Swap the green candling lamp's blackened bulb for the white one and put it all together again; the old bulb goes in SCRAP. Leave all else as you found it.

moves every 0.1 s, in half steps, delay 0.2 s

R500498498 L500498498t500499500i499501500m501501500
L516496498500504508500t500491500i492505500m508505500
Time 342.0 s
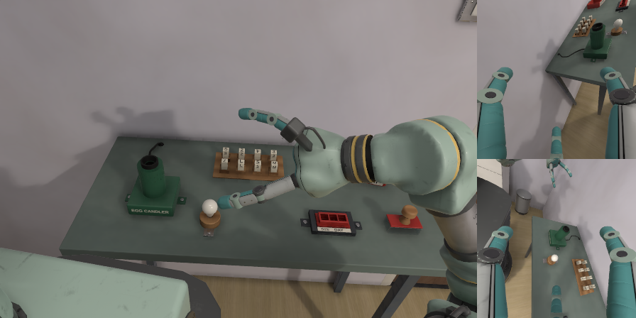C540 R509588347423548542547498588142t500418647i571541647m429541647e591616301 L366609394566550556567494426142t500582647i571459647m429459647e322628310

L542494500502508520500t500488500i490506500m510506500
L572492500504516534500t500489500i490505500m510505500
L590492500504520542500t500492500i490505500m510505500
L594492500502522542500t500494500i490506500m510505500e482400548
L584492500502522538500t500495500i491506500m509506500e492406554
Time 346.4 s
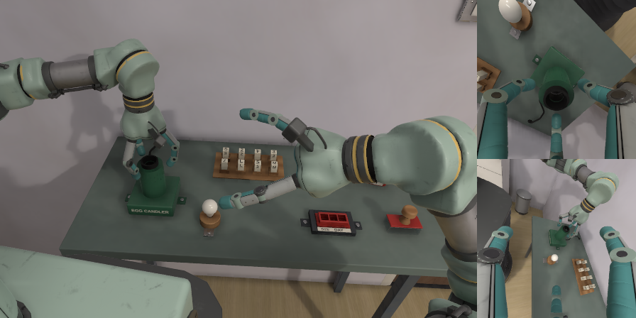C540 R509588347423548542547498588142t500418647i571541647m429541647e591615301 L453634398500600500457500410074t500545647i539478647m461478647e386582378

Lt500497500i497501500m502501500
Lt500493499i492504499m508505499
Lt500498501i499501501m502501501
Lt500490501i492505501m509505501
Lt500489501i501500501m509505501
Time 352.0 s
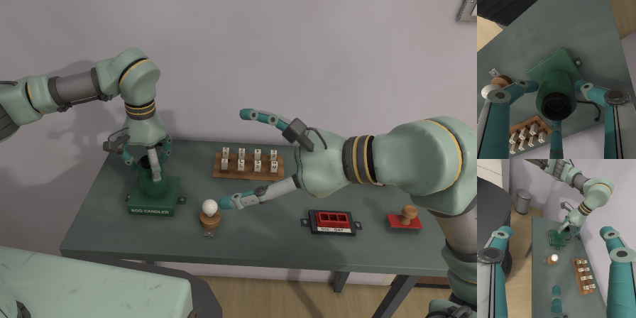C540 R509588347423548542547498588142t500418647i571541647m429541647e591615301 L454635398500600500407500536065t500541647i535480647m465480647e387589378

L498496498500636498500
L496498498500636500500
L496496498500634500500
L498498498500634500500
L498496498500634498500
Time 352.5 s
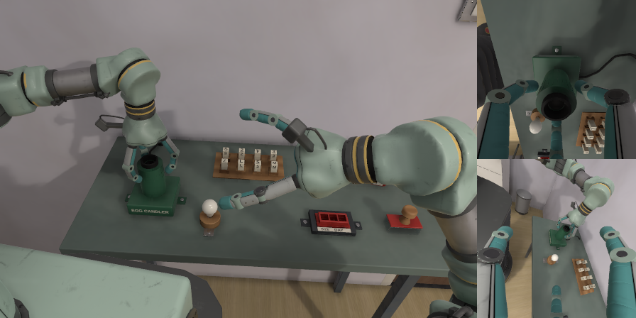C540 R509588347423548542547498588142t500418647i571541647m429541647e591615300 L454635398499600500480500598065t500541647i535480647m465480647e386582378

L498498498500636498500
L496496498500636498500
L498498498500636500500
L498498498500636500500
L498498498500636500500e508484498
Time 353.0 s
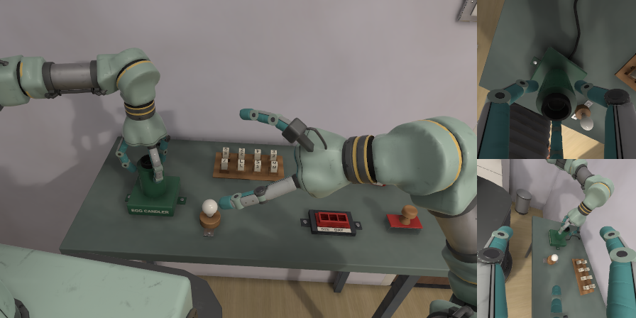C540 R509588347423548542547498588142t500418647i571541647m429541647e591615300 L454635398500600500572500570065t500541647i535480647m465480647e386576377

L498498498500636500500
L498498498500634500500
L498496500500634498500
L498496498500636498500
L498496498500636498500
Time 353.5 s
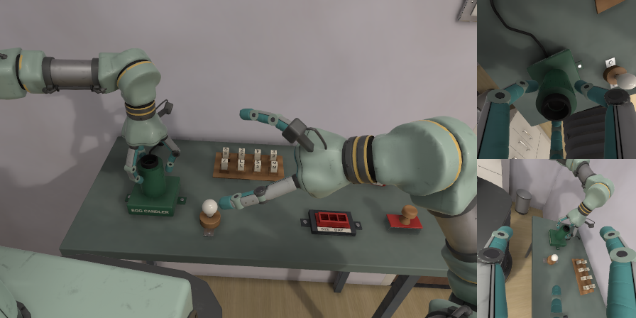C540 R509588347423548542547498588142t500418647i571541647m429541647e591615301 L454635398500600500597500477065t500541647i535480647m465480647e387572377

L498498498500636500500
L498498498500636500500
L498498498500636500500
L498498498500636500500
L498496498500636500500
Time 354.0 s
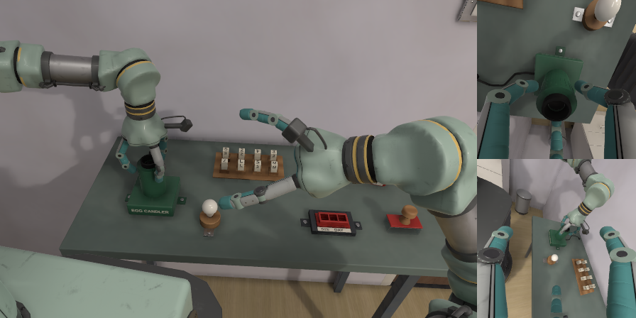C540 R509588347423548542547498588142t500418647i571541647m429541647e591615301 L454635398500600500533500406065t500541647i535480647m465480647e387567376

L498498498500630500500t500496500i496502500m504502500
L498496498500600498500t500490500i491505500
L496498498500564500500t500495500i496503500m504503500
L496496500500530500500t500498500i496503500m504503500
L496498500500512500500t500494498i494504498m507504498
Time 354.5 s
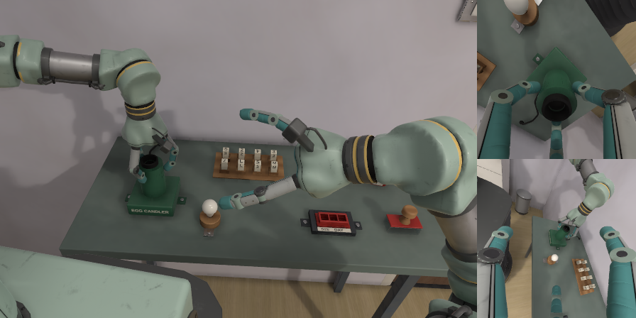C540 R509588347423548542547498588142t500418647i571541647m429541647e591615301 L454635397500600500461500408056t500536647i531482647m468482647e388564375

Lt500484495i481511493m518510494
L498498498t500475490i470517485m528515486
Lt500473489i468519483m530516485
L498496498500492500500
L498496498500454500500
L498496498500412500500t500475490
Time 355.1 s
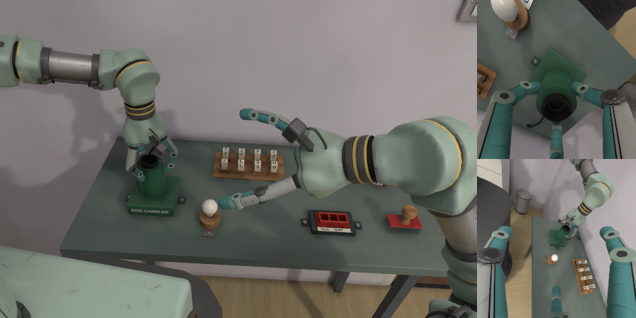C540 R509588347423548542547498588142t500418647i571541647m429541647e591615301 L453636398500600500456500410052t500534646i529483646m470483646e388564375

L498496498500378500500
L498496498502366500500e498522506
L498496498502362500500
L498496498500362500500
L496496498500362500500
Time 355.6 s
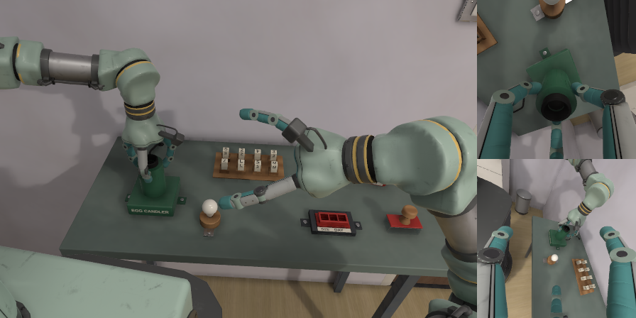C540 R509588347423548542547498588142t500418647i571541647m429541647e591615301 L453635398500600500534500406052t500534646i530483646m471483646e387567376

L496496498500362500500
L496496498500362500500
L496496498500362500500
L496496498500362500500
L496496498500362500500
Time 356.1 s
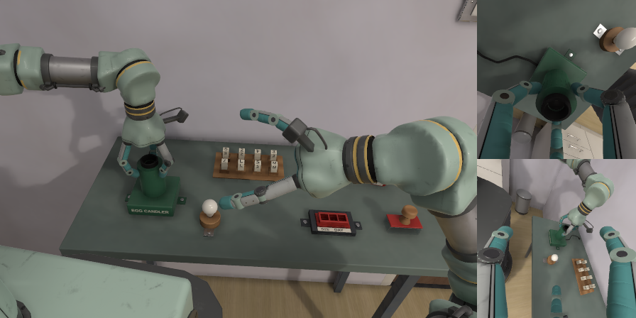C540 R509588347423548542547498588142t500418647i571541647m429541647e591615301 L454635398500600500598500480052t500534646i530483646m471483646e386571376

L498496498500362500500
L498496498500362500500
L498496496500362500500e500530504
L496494496500362500500i469520483
L498496496500362500500
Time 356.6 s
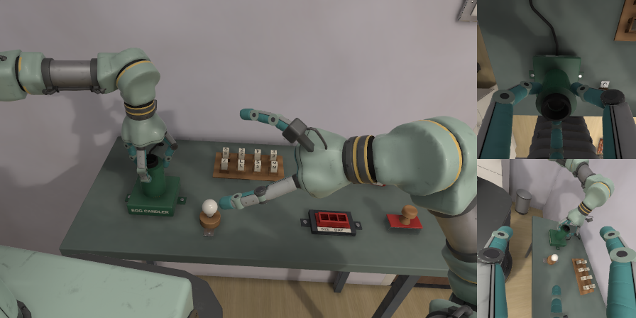C540 R509588347423548542547498588142t500418647i571541647m429541647e591615301 L454635398500600500569500573052t500534646i530483646m471483646e386575377

L498494496500362500500
L498496496500362500500
L498494496500362500500
L498496496500362500500
L498494498500362500500e508538504
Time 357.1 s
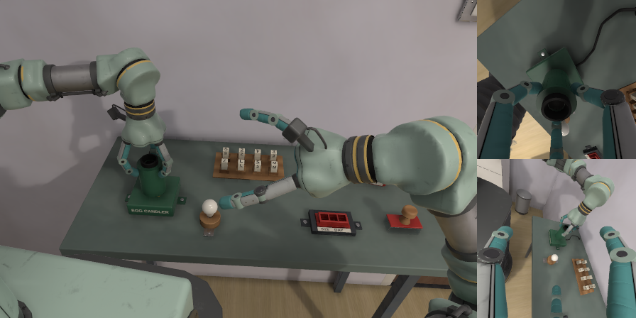C540 R509588347423548542547498588142t500418647i571541647m429541647e591615301 L454635398500600500474500597052t500534646i530483646m471483646e386581378

L498494498500362500500
L498494498500362500500
L498494498500362500500
L498494498500362500500
L498494498500362500500
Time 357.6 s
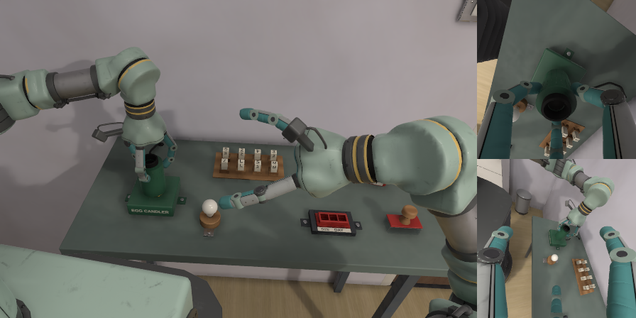C540 R509588347423548542547498588142t500418647i571541647m429541647e591615300 L454635398500600500404500528052t500534646i530483646m471483646e387589378

L498494498500370500500t500481493i476515489m523512490
L498496498500406500500t500493499i491506498m508504498
L498496498500448500500t500501500i501500500m499500500
L498496498500484500500t500502500i501499500m498499500
L498496498500506500500t500503500i502498500m497499500
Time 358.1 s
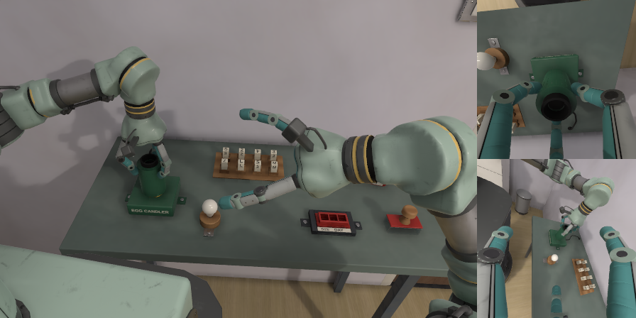C540 R509588347423548542547498588142t500418647i571541647m429541647e591615300 L454635398500600500414500450055t500535647i531483647m470483646e388594378

L498498498500546500500t500503500i503498500m497498500
L498498498500586500500t500504500i503498500m497498500
L496498498502616498500
L496496498500626498500
L498498496500626498500m499499500
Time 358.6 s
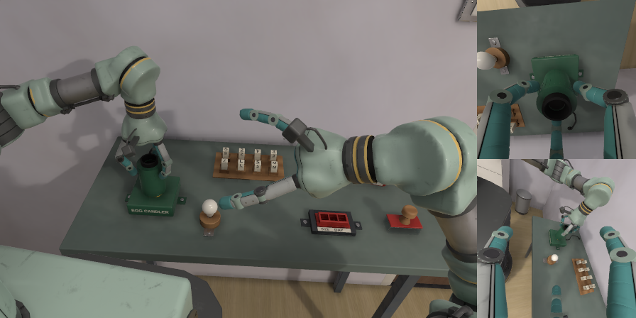C540 R509588347423548542547498588142t500418647i571541647m429541647e591615300 L454635398500600500401500485064t500541647i535480647m466480646e388591378

L498498498500626500500
L498498498500628500500
L498498498500628500500e498474498
L498496498500628500500
L498498498500622500500t500496500i496502500m503502500
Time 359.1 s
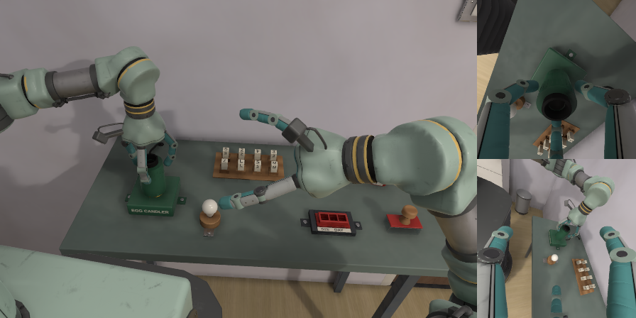C540 R509588347423548542547498588142t500418647i571541647m429541647e591615300 L454635398500600500423500564065t500541647i535480647m465479646e386584378

L496496498500596500500t500489500i495503500m509505500
L498496498500562498500t500495500
L498498498500530498500t500500499i495503500m504502500
Lt500494498i494504498m506503498
Lt500483495i482510493m517510493
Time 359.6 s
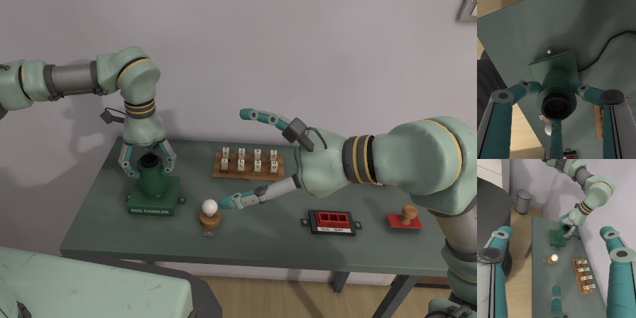C540 R509588347423548542547498588142t500418647i571541647m429541647e591615301 L454635398500600500487500599056t500537647i531482647m469483647e386580378

Lt500474491i472516486m528516486
Lt500473490i469518484m531517484
hold
hold
L496496496
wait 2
L496496496500456500500
L496496496500412500500
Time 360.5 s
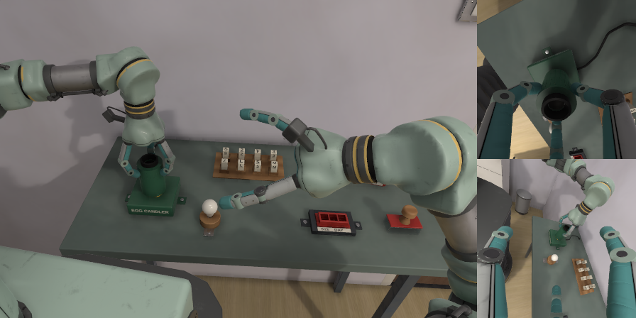C540 R509588347423548542547498588142t500418647i571541647m429541647e591615301 L454635398500600500488500599052t500534646i529483646m470483646e386580378

L496496496500376500500
L496496496500366500500e508534504
L496496496500364500500
L498496496500364500500
L498496496500364500500i471519484
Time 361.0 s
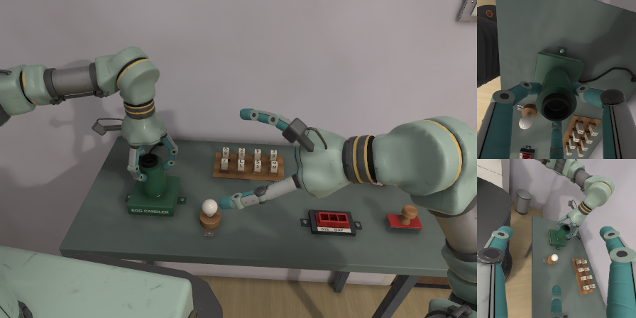C540 R509588347423548542547498588142t500418647i571541647m429541647e591615301 L453635398500600500416500554052t500534646i529482646m470483646e386585378

L498496496500364500500
L498496496500364500500
L498496496500372500500
L498494496500410500500
L498490498
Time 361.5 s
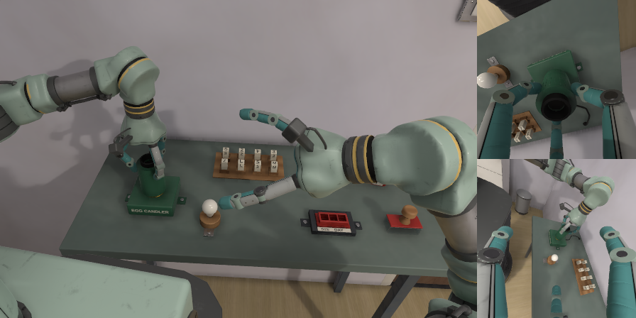C540 R509588347423548542547498588142t500418647i571541647m429541647e591615301 L453634397500600500408500460052t500534646i529483646m470483646e388591378

hold
L498492498
L498494498500500498500
L498496498
hold
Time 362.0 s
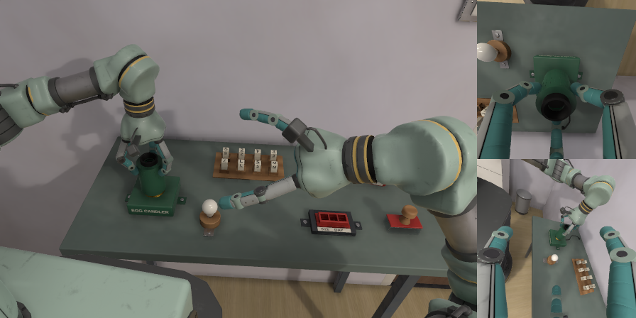C540 R509588347423548542547498588142t500418647i571541647m429541647e591615301 L453634397500600500414500450052t500534646i530483646m470483646e388592378

R496498500496502500500t500504500i497498500m503498500 L498494498500500500500
R488502508478512506500t500512500i490494500m510494500 L498474498
R476508518456526512500i490494500m510494500 L498450498
R464516526434542518500t500509499i491495499m509495499 L498418498e508448500
R458520534420552520500t500506500i491495500m509495500 L494398500e506436498
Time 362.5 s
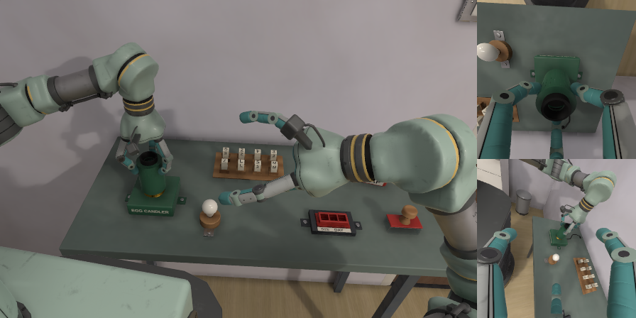C540 R507589349424551541554514583124t500430647i561535647m439535647e590614303 L454629397500600500414500450052t500534646i530483646m471483646e388590379

R456522536414560522500t500506500i490495500m510495500 L484392508506502492500e494436496
R454522538412564522500t500506500i490494500m510494500e456478584 L470402518512504486500
R454522538414570520500t500507500i490494500m510494500e454484584 L452436532518508476500
R452524538414572520500t500507500i490494500m510494500 L440468540524510468500i471520484m531516484
R452522538418576518500t500508500i490494500m510494500 L432492548528510464500
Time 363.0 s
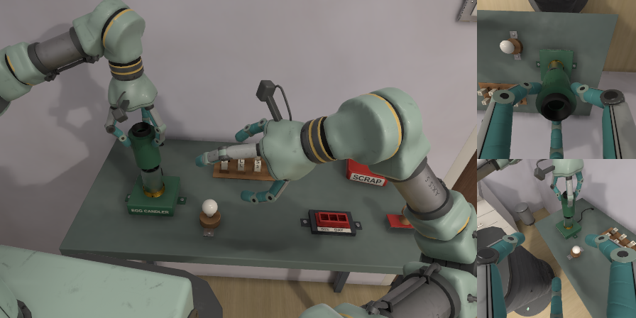C540 R499595357433565536574561528095t500440647i546527647m454527647e583609320 L449610401509599507413511453052t500534646i530483646m471483646e384579377

R452522538420578518500t500508500i490494500m510494500 L430500550530510464500
R454522538424582516500t500509500i496497500m504497500 L430502550530510464500
R456524538426584514500t500509500i496498500m504498500 L430504548530510466500
R456524538428586512500t500507500i499500500m501500500e434494564 L432508548532510466500
R454522538430588512500t500508499i486492497m514492497 L434514550532508466500
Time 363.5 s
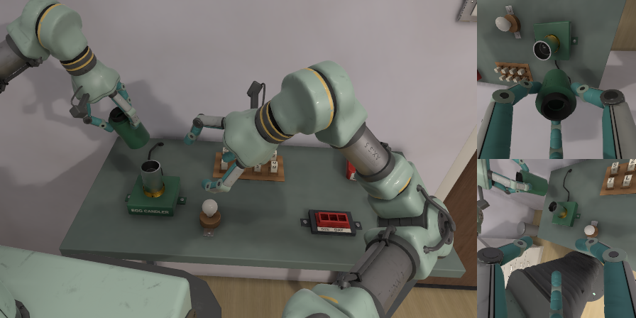C540 R490601364443576531562564455072t500452647i537521647m463521647e571605335 L436610412533591524416541464052t500534646i531483646m472483646e363593371

R454524538434590512500t500503500i499499500m501499500 L434524550534508466500i469518484m529517485
R454524538436592508500t500508499i493496498m507496498 L434534550532508466500
R456524538440594506500t500502500i505503501m495503501 L436542546532508468500
R456522538442596506500e444470538 L442546542530506470500
R456522538446600504500i505503501m495503501e448464534 L450542536526504476500
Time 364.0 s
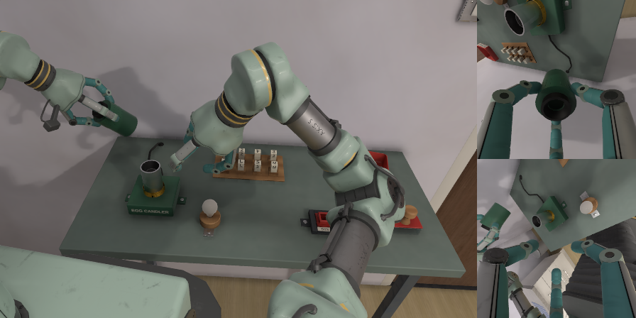C540 R479607374458588523502526403057t500462646i531518646m469518646e556603347 L421617424558570542429569484052t500534646i530483646m471483646e348612358

R458524538450602502500e452460530 L462532528522502482500
R458524538452602500500e446462530 L478518516514502488500
R458524538456604500500e444464528
R458524538458604498500e442460526 L500498500502500498500
R456526536462606496500e434464526
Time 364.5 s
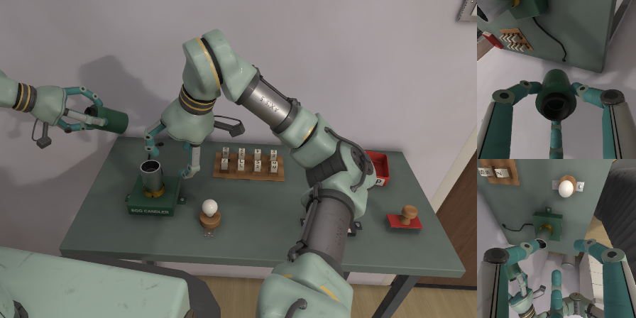C540 R471612382471594516439494421063t500461646i534520647m466520647e544595354 L415622429566557549437578494052t500534646i530483646m471483646e343624349

R456524538466608494500e428466526
R456524538468608492500e424466522 Le504498504
R456524538472608490500e420466520
R458524536476608488500e420466516
R460522536480604486500e418472512
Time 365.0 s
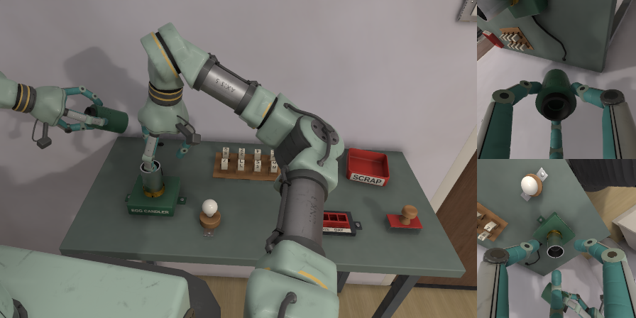C540 R462618390486599507401486491063t500461646i534520647m466520647e530587359 L415622429566557549437577494052t500534646i530483646m471483646e343623349

R464520532484596486500e418476510
R470516526488580488500
R476514520494562490500
R488512512498538494500 Lm529518485
R496510504
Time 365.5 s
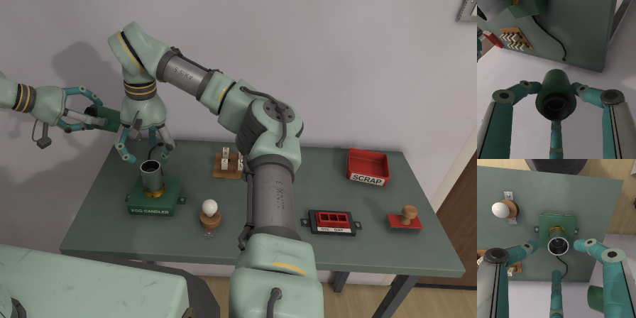C540 R454623397499600500419499558063t500461646i534520647m466520647e513582361 L415622429566557549437577494052t500534646i530483646m471483646e343623349

R502508498500506500500
R502504496 L502496496
hold
hold
hold
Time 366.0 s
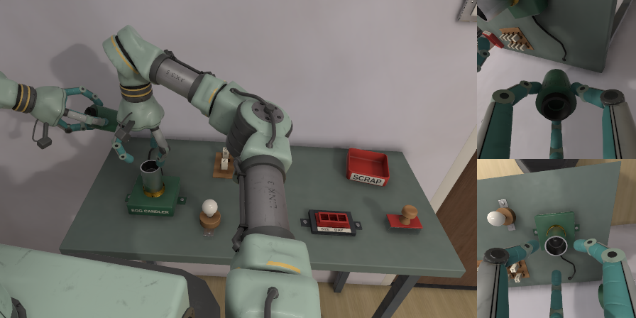C540 R454625398500600500422500562063t500461646i534520647m466520647e512583361 L415622429566557549437577494052t500534646i530483646m471483646e343623349

hold
hold
hold
R502496496 L506496498
R504496494
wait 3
R500516498
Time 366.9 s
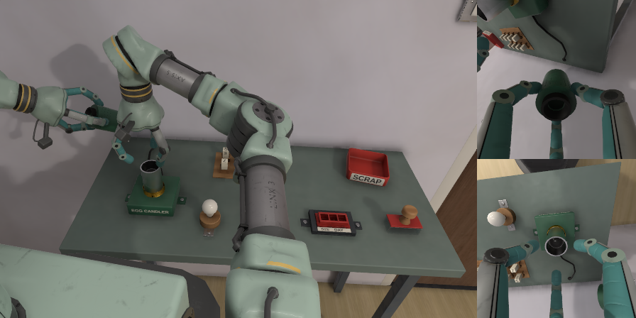C540 R454625397500600500422500562063t500461646i534520647m466520647e512583361 L416623429566557549437577494052t500534646i530483646m471483646e344623349

R500538498
R500558498
R502562496t500503500i496498500m504498500
R502554496t500502500i496498499m504498499
R502542498t500506499i492495498m508495498
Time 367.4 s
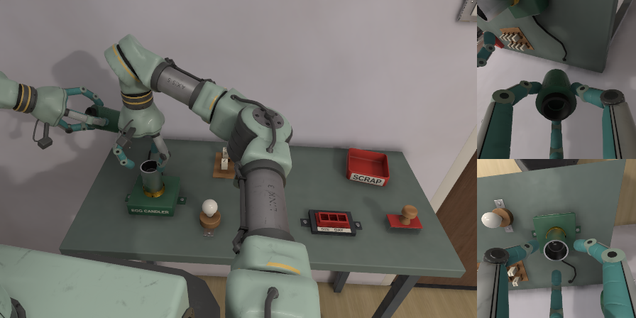C540 R454633397500600500422500562062t500461646i534519647m466519647e512589361 L415623429566557549437577494052t500534646i530483646m471483646e344623349

R502524498t500501500i499499500m501499500
Rt500505499i495497499m505497499
Rt500499501i501501501m499501501
Rt500502501i498499501m502499501
Rt500510501i493496501m507496501
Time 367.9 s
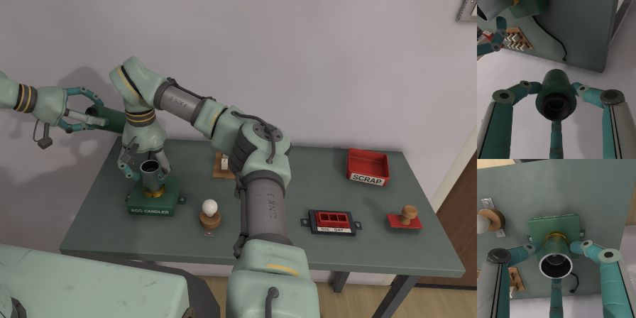C540 R454639397500600500422500562049t500466646i528516645m472516645e513593361 L416622429566557549437577494052t500534646i530483646m471483646e344623349

Rt500503499i497498499m503498499
Rt500505498i492495497m508495497
Rt500508496i488493494m513493494
Rt500510497i488493495
Ri488494496
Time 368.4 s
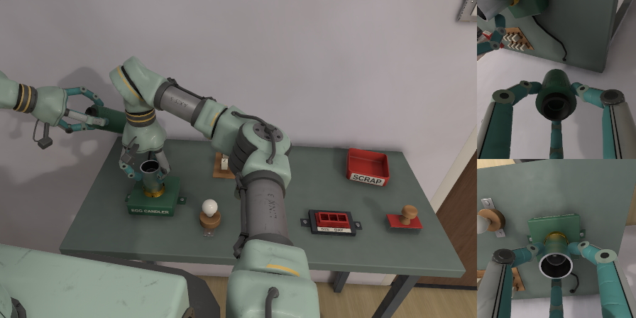C540 R454639397500600500422500562041t500470646i524513646m475514646e513593361 L416623429566557549437577494052t500534646i530483646m471483646e344623349

hold
hold
R502474496
R502450496
R502418498
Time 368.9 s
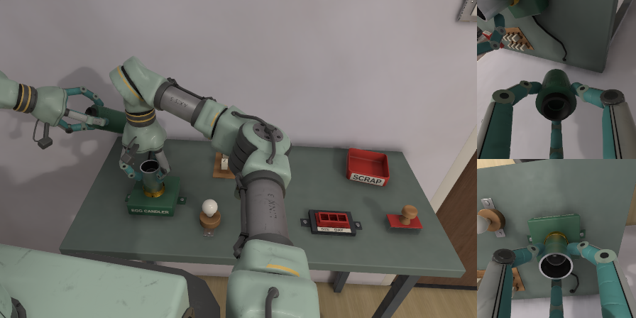C540 R454638397500600500422500562041t500471646i524514646m476514645e513593361 L416623429566557549437577494052t500534646i530483646m471483646e344623349

R506404498
R532404500500502500500
R566418502500506500500
R604448506500510500500
R624474510500512500500
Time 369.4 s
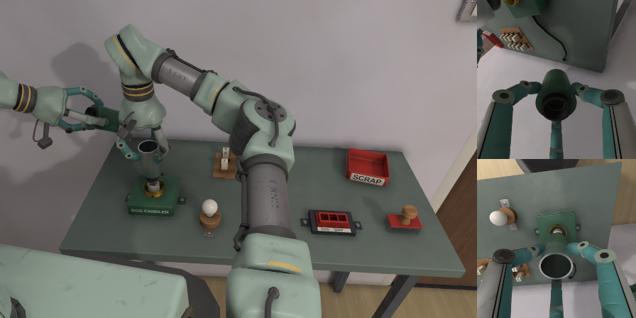C540 R460620398500600500423500564041t500471646i524514646m476514645e515580361 L415622429566557549437578494052t500534646i530483646m471483646e343623349

R634492510500512500500 L504496498
R636498510500512500500
R636498510500512500500e594508472
R634502510500514500500e582510474
R622524510500512500500t500508497m511493496
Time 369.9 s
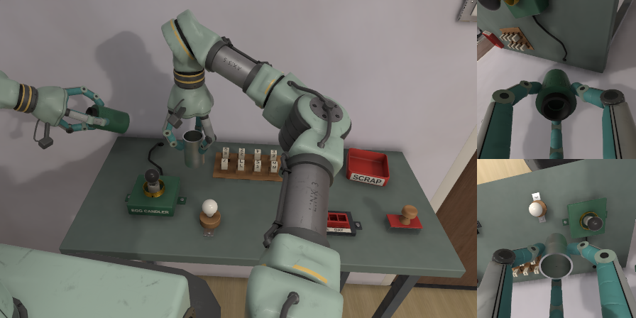C540 R488618401500600500429499570041t500471646i524514646m476514645e537578356 L416623429566557549437577494052t500534646i530483646m471483646e344623349

R604552506500510500500
R570586504500506498500
R538608500500504498500
R512612498
R502602498
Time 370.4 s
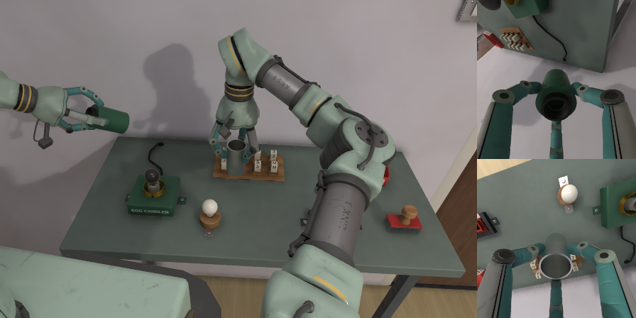C540 R505631403500600500433500574041t500471646i524514646m475514646e551588351 L416622429566557549437577494052t500534646i530483646m471483646e343624349

R500578498
R502556498
R502530496
hold
hold
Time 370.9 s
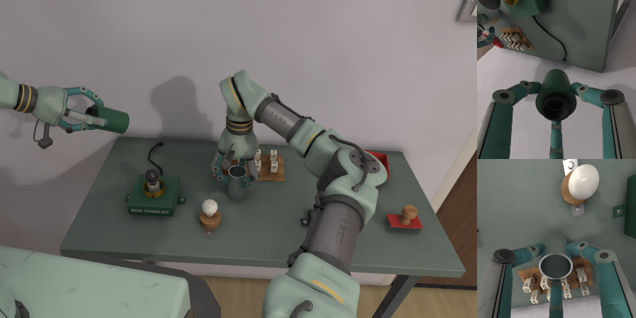C540 R505648403500600500433500574041t500471646i524514646m475514646e551599350 L416622429566557549437577494052t500534646i530483646m471483646e343624349

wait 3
Rt500504499i494497498m506497498
Rt500499500i499500500m501500500
Rt500499500i501501500m499501500
Rt500498500i502501500m498501500 Li469518484m529517486
Rt500497500i503502500m497502500
Rt500497500
Ri504502500m497502500
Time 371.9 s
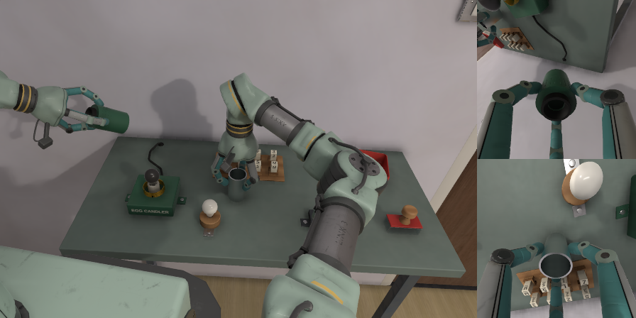C540 R505648403500600500433500574046t500468646i526515646m473515646e551600350 L416622429566557549437577494052t500534646i530483646m471483646e343624349

Rt500498500i503502500
hold
Rm499501500
hold
Ri501500500
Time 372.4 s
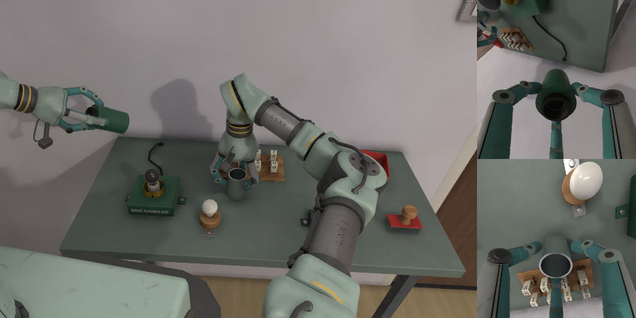C540 R505648403500600500433500574055t500464646i531518646m469517646e551600350 L416622429566557549437577494052t500534646i530483646m471483646e344624349

hold
Rt500499500
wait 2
R502468498t500499500i501501500m499501500
R500434498
R488400498
R470394492
R436414490500498500500
R404442486
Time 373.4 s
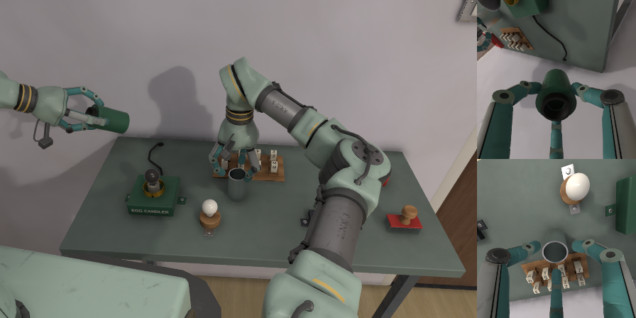C540 R502633403500600500433500574057t500463646i532518646m469518646e550591352 L416622429566557549437577494052t500534646i530483646m471483646e343624349

R380472486500496500500
R370488484500496500500
R370494484500496502500
R370498484500496502500
R378498484500496502500
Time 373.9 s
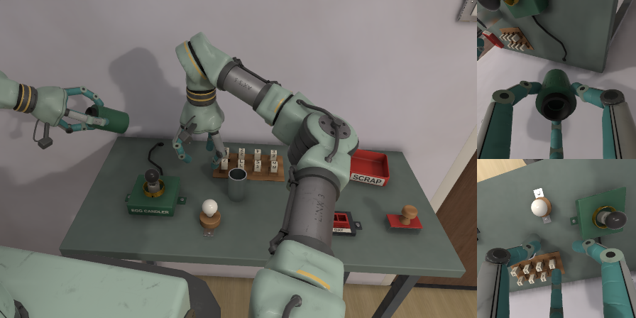C540 R479628400501600500431500573057t500463646i532518646m468518646e533585358 L415623430566557549437577494052t500534646i530483646m471483646e344624349

R386498486500496500500
R406496488e412506510
R426498490
R458502492500498502500
R482506496
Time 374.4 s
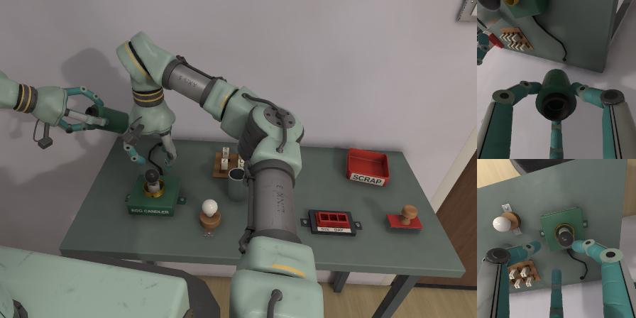C540 R455628398501600500430501571057t500463646i532518646m468518646e514586361 L415622429566557549437577494052t500534646i530483646m471483646e344624350

R498506498
R502506496
R502502496
hold
hold
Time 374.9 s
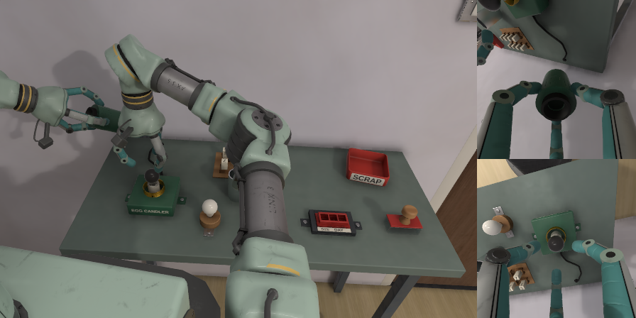C540 R454630397500600500429500571057t500463646i532518646m468518646e512587361 L416622429566557549437577494052t500534646i530483646m471483646e344624350

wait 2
R502524498t500501500i498499500m502499500
R502548498502500500500t500506499i492496498m507496498
R502564498t500504500i496498500m504498500
R502556498t500504501i497498501m503498501
R502534498t500499501i501500501m499501501
